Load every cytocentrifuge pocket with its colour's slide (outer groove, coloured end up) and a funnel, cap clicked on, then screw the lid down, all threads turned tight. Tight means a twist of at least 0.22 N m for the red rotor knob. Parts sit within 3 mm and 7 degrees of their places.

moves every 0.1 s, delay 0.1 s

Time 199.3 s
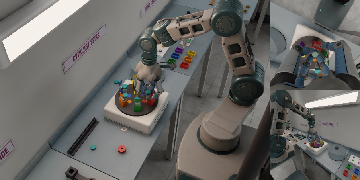C544 R509723480500600500426500432019t500482657i544500658m500520657r479500657e569623460

R500506500
R500503500
hold
hold
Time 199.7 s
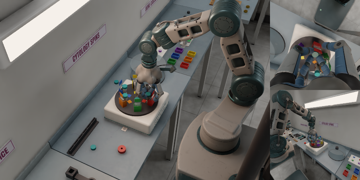C544 R509726480500600500426500432019t500482657i544500658m500520657r479500657e567624460

Rt500490500m500508500r495500500
Rt500484498m500509499
Rt500486497m500509499
Rt500495500i501500500m500504500
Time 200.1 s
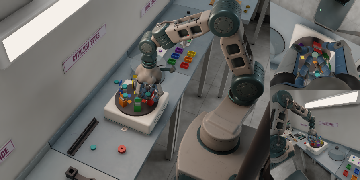C544 R509726480500600500426500432032t500473657i544500658m500525657r476500657e567624460

Rt500504502m500500501
Rt500506502m500498501
hold
hold
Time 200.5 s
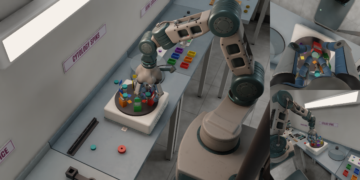C544 R509726480500600500426500432037t500471657i545500658m500528657r474500657e567624460

Rt500501500
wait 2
R500494500
R500490500
R501490500
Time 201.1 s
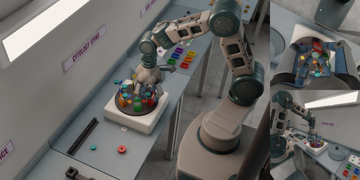C544 R509726480500600500426500432034t500473657i545500658m500527657r474500657e568624460

R500493500
R500496499499499500500
hold
R500500500500500500500
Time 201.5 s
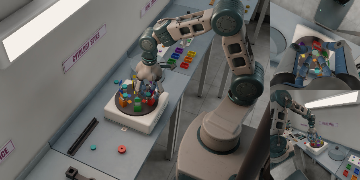C544 R509722480500600500427500432034t500473657i545500658m500527657r474500657e569623460

hold
R500500500
Rt500511500m500491501
Rt500516500
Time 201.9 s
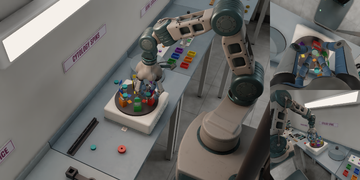C544 R509722480500600500427500432034t500473657i545500658m500527657r474500657e569623460

Rt500517499m500491501
Rt500511498m500489498
Rm500487496
hold
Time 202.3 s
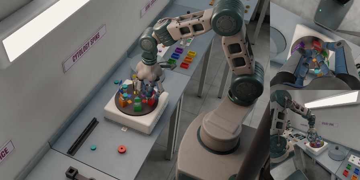C544 R509722480500600500427500432003t500492656i545500658m500514657r474500657e569623460

hold
Rm500496499
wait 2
R500506500
R500512500
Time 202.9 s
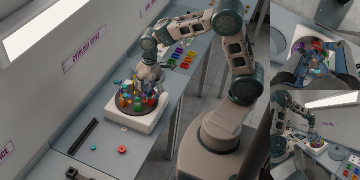C544 R509723480500600500427500432000t500492656i545500658m500508656r474500657e569623460

R500514500500500499500
R500518500t500503499m500495497
R500518501t500504499m500493496
R500516501t500505499m500491496
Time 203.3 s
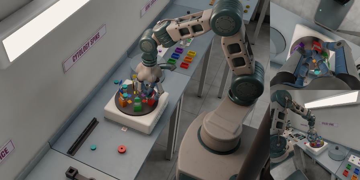C544 R509724480500600500426500432000t500493655i545500658m500508655r474500657e568623460

R500508500t500504501m500493498
R500500499t500503502m500496499
R500488499t500501501m500497499
R500478500t500500499m500496498
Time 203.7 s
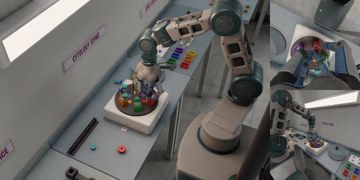C544 R509723480501600500427501432000t500494658i545500658m500509657r474500657e568623460

R501477501t500500498
R500485500
R500493500
R500497500t500501499
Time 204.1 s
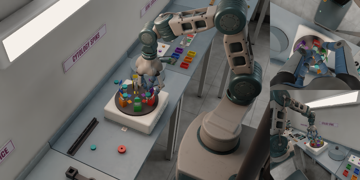C544 R509715480500600500427500432000t500493657i545500658m500509656r474500657e571621459

hold
hold
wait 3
R497495498t500481501i482500500m500519501r499500500
R493489494e500502497
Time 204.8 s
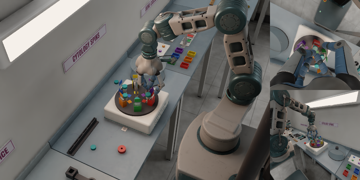C544 R509715480501600500427500432000t500492656i545500658m500508656r474500657e571621459

R482478487m500516501
R473470479
R464475473
R461487470500500500500
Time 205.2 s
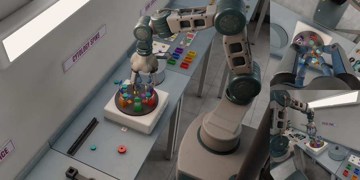C544 R502706475500600500427500432033t500474657i528500658m500526657r473500657e569621459

R459500469
R459512469
R459529469e459518494
R459543469
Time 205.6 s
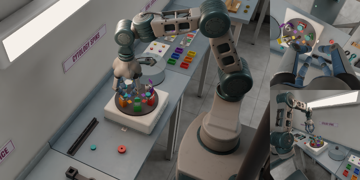C544 R485705462501600500427501432034t500473657i527500658m500527657r473500657e555624458

R460552468
R459556469
R459557469
R460556470
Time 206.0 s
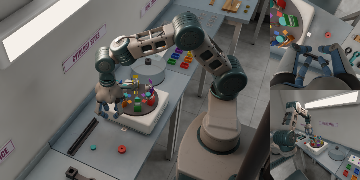C544 R468725449501600500427501432034t500473657i527500658m500527657r473500657e535634454

R463553472e457538486
R468548476500500502500
R479533484
R488518492
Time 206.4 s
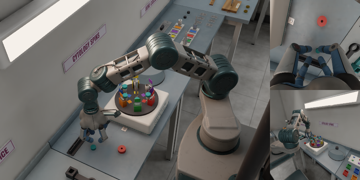C544 R453747436501600500427501432034t500473657i527500658m500527657r473500657e515650448

R496507498
R499502500
hold
R500500500
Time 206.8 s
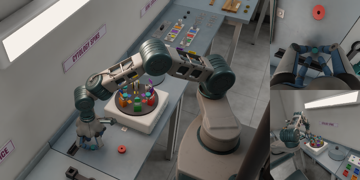C544 R450752434500600500427500432034t500473657i527500658m500527657r473500657e512653447

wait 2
R500505500500499500500
R500510500
R500513500
R500512500
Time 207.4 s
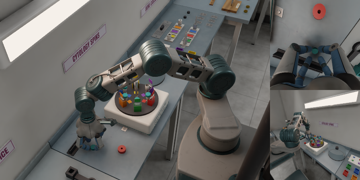C544 R450754434500600500427500431034t500473657i527500658m500527657r473500657e511654447

R500510500
R500507500
R500504500
hold
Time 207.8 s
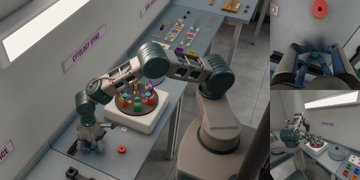C544 R450759434500600500427500431034t500473657i527500657m500527657r473500657e510656447

hold
Rt500505500i495500500m500495500r505500500
R500502501500500500500
Rt500505500i495500500
Rt500505500i495500500m500495500r505500500
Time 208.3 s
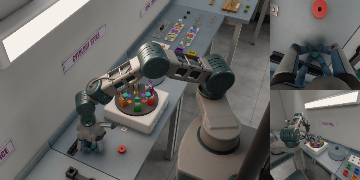C544 R450759434500600500427500431030t500476657i525500658m500525657r475500657e510656447

R500502500t500505500i495500500m500495500r505500500
Rt500505500i495500500m500495500r505500500
Rt500501499i499500499m500499499r501500499
Rt500504498i494500497m500494497r505500497
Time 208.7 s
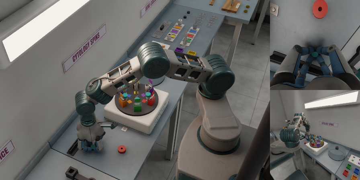C544 R450758434500600500427500431021t500481658i520500658m500520658r480500658e510656447

R500502500
R500500500i495500498
R500497500
R500493500
R500492500
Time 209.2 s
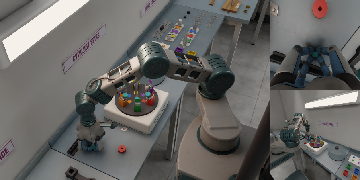C544 R450759434500600500427500431020t500481657i520500657m500520657r481500657e510656447

hold
hold
hold
Rt500498500i497500499m500499500r503500499
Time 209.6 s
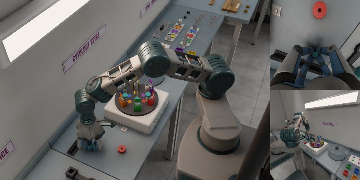C544 R450756434500600500427500431020t500481657i520500657m500520657r481500657e511654447

Rm500499500
Rm500499500
Rt500498500
hold
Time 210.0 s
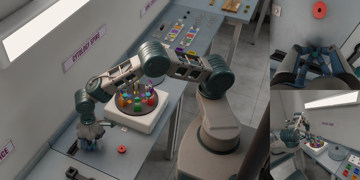C544 R450756434500600500427500431022t500479657i520500658m500521658r480500657e511654447

Ri497500499m500500499r502500499
Rt500498500
hold
hold
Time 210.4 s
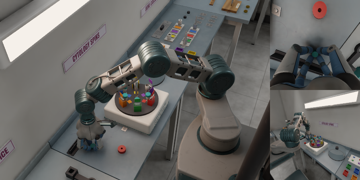C544 R450756434500600500427500431025t500477658i520500658m500521657r480500657e511654447

Rt500498500m500499500
hold
hold
R505497501t500484500m500498500
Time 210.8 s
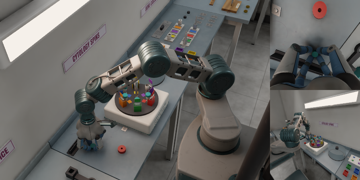C544 R450756434500600500427500431027t500475658i520500658m500521657r480500657e511654447

R512494502t500480500m500497500
R527485504500499500500
R542475506500498500500t500492499m500497499
R555465509500497500500e553465504
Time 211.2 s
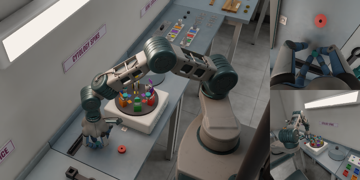C544 R458752435500600500428500431045t500456658i520500658m500520658r480500657e516650447

R561460512500497499500m500497498
R563457514500497499500
R563457516500497499500e562456509
R562457521500496499500e562459512
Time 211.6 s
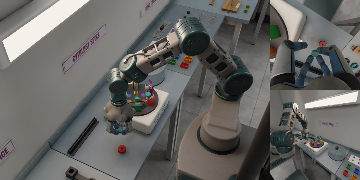C544 R483735441499600500431499428046t500454657i520500658m500519657r480500657e540634450

R560458526500496498500
R556461533500497498500
R551466539500497498500
R539476549500497498500
